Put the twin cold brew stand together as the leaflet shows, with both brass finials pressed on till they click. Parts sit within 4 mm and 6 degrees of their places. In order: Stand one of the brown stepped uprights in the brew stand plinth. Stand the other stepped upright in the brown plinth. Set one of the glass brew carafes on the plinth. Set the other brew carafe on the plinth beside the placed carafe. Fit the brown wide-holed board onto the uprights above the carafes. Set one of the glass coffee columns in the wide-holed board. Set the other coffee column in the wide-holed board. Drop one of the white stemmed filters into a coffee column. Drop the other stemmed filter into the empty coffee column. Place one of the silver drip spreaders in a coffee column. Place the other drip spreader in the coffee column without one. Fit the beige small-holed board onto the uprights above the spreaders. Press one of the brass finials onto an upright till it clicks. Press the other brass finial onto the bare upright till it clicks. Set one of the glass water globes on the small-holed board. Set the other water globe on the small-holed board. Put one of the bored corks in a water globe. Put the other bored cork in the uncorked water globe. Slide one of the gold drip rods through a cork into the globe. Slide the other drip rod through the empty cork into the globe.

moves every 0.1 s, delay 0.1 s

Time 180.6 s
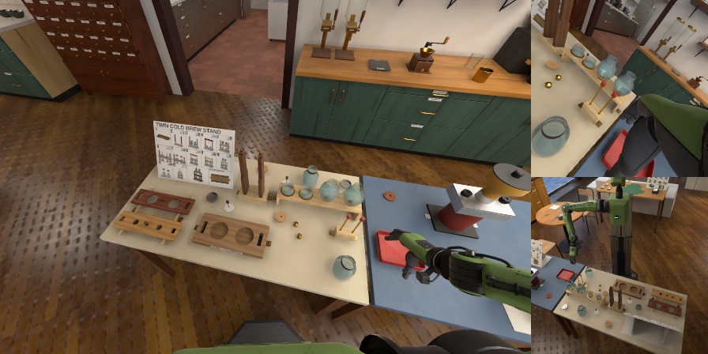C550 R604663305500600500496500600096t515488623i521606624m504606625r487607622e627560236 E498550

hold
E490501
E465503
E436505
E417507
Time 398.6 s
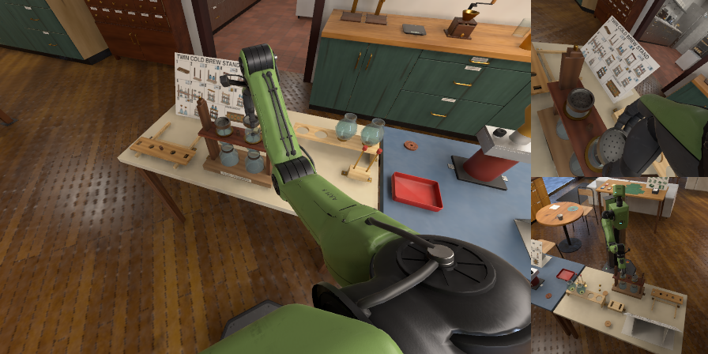C552 R488604392503599486482514597051t516510624i523576625m506576625r490543556e517594320 E475552

hold
R500507500
R501513500500501500500
R501515500
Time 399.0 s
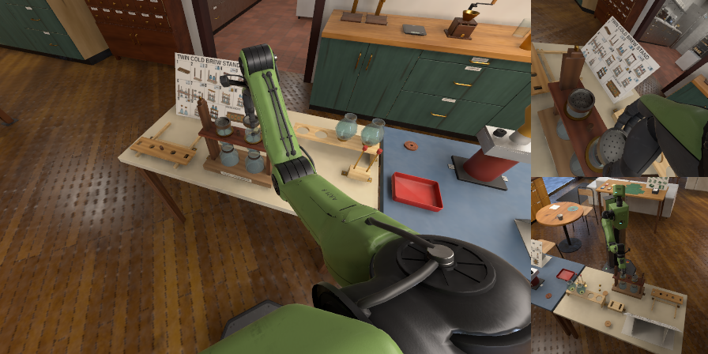C552 R488605391503599486482514597051t515510624i523576625m506576625r490543556e517595320 E475552

R501513500
R500508500
hold
hold
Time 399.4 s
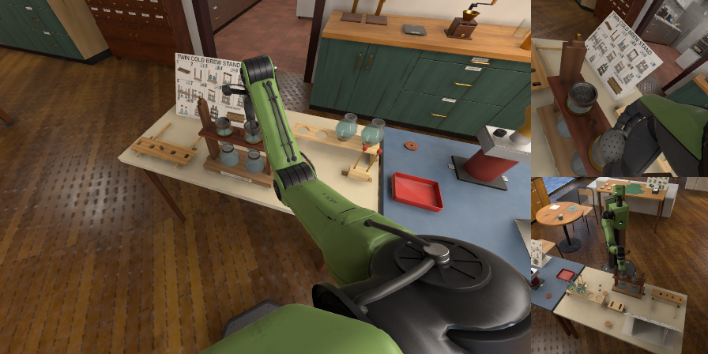C552 R488610392502599486483514598051t515510624i523576625m506576625r490543556e518597319 E475552

hold
R501501502500501501500t499514499i500492499m501494499
R501504503500503501500
R501506503
R501506501
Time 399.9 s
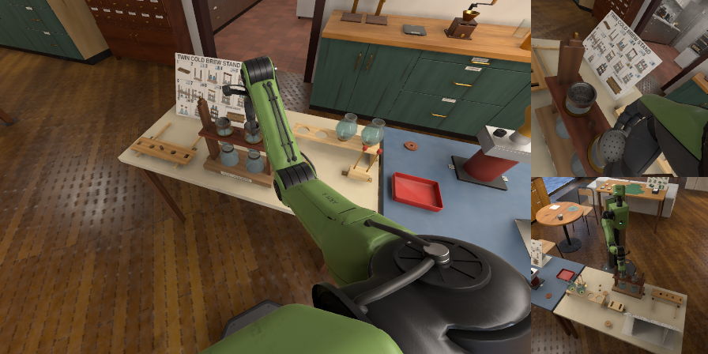C552 R488611392501599486485514598051t514510624i524576625m507576625r490543556e518597318 E475552

R500506500
R500506500t502514499
hold
hold
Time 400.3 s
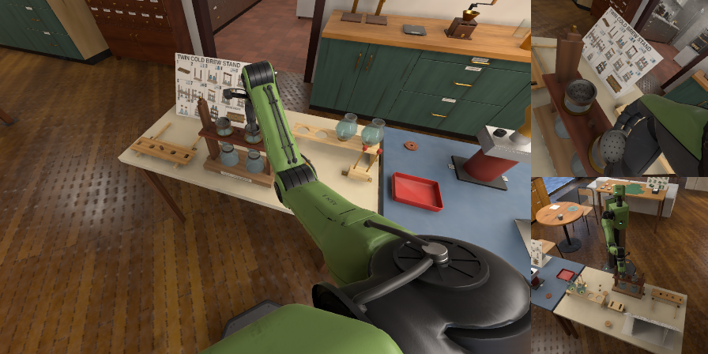C552 R488614393501599486486514598051t514510624i525576625m507576625r490543556e519598318 E475552

hold
hold
Rt502511499i499494499m499495499
R499500500t501504500i500498500m500498500
Rt500499500i500501500m500501500
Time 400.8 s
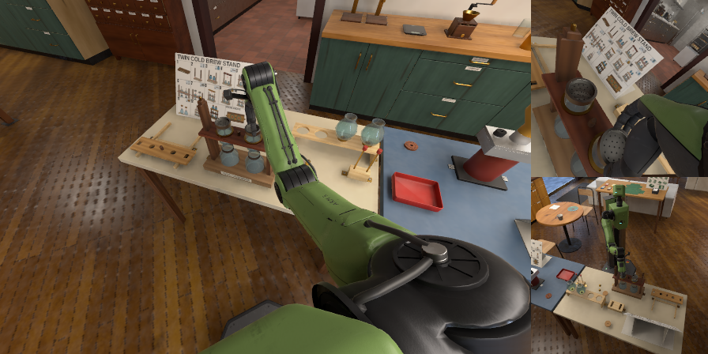C552 R489614393501599486486514598052t514510624i525576625m506576625r490543556e519598318 E475552

Rt499498500i500502500m501502500
R500500499t499497500i500503500m500504500
Rt500496500i500504500m500505500
Rt500490500i500514500m500514500r500498504
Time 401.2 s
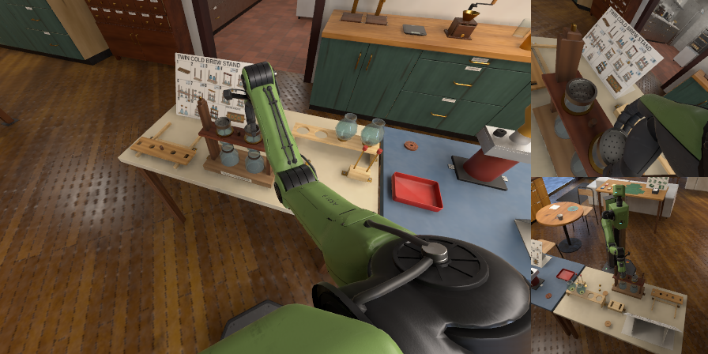C552 R488614393501599486486514598058t514507624i525579626m507580625r490543556e519599318 E475552

Rt501483499i499521500m500520500r500499505
Rt501484499i499522499m500522500r500499505
Ri499514498r500499506
hold
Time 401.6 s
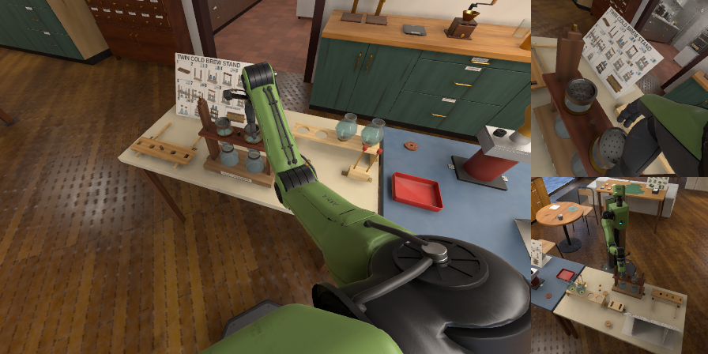C552 R488614393501599486486514598096t515490623i524603625m507602626r490542561e519599318 E475552

Rr500499504
hold
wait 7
R500498500
R500490500
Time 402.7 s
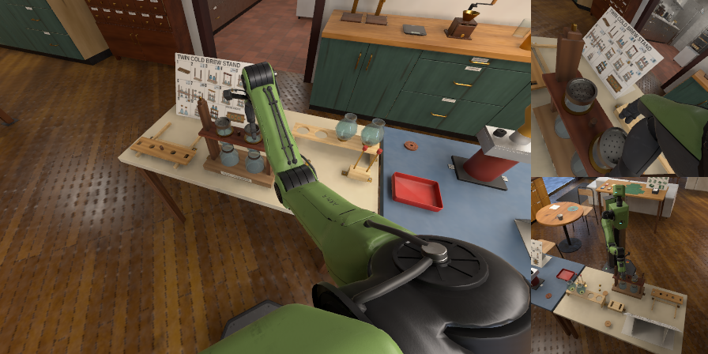C552 R488613393501599486486514598096t515488623i524606624m507606626r490540566e519598318 E475552

R501479501
R504466503
R510457504500502499500
R522453507500505499500
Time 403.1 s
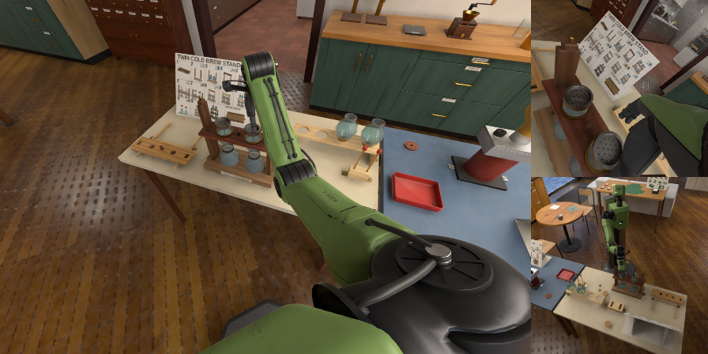C552 R490603393501599486486514598096t515488623i524606624m507606626r490540566e518592322 E475552

R532453509500508499500
R539458510500510499500
R540465509500511499500
R533475506500509499500
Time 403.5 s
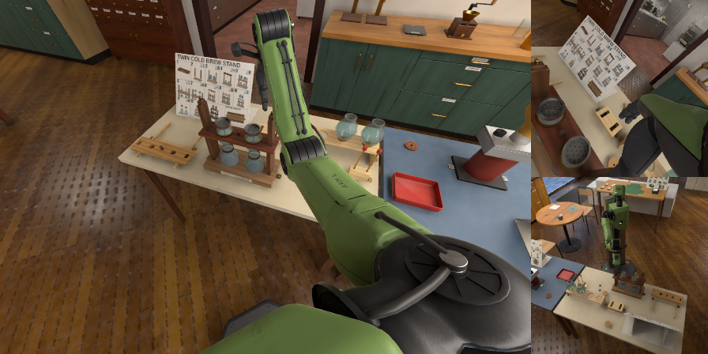C552 R503585397501599486498514599096t515488623i524606624m507606626r490540566e524580329 E475552

R524483503500506500500
R513492501500503500500
hold
R500501500500500500500
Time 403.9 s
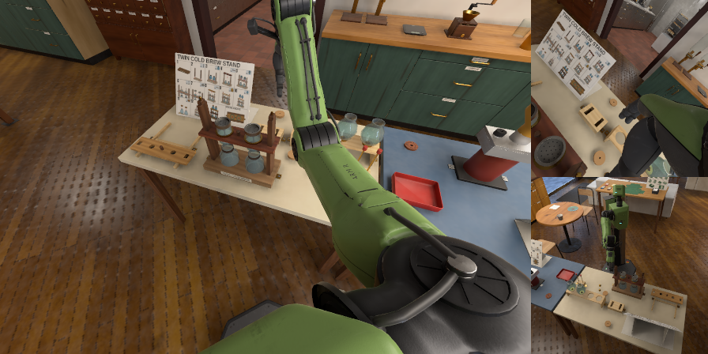C552 R511578399500599486506514599096t515488623i524606624m507606626r490540566e528577331 E475552

R500501500
hold
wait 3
R501500500
hold
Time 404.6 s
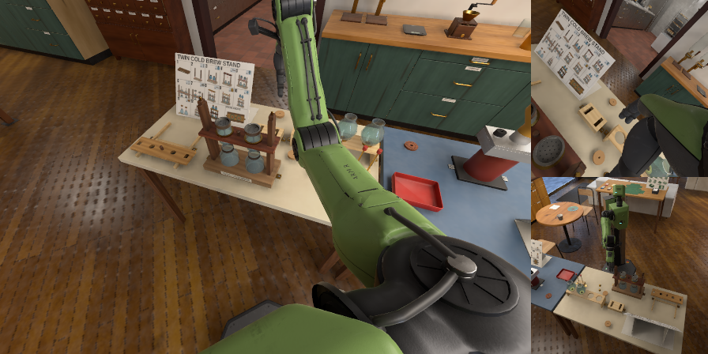C552 R512579399500599486506514599096t515488623i524606624m507606626r490540566e528577331 E475552

R500500499500500500500
hold
hold
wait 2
B500500503
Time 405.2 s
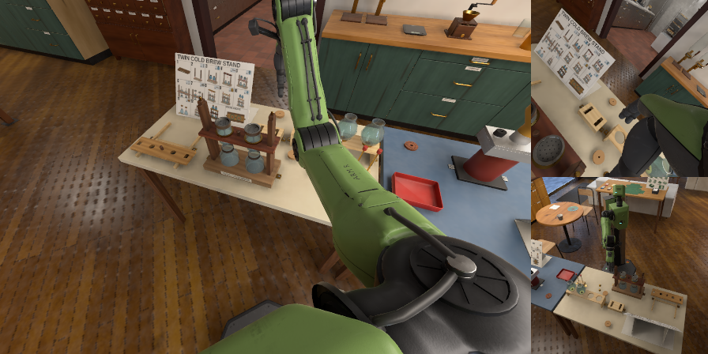C552 R512579398500599486506514599096t515488623i524606624m507606626r490540566e528577331 E475552

B500500510
B500500520
B500500530
R498500500 B500500539
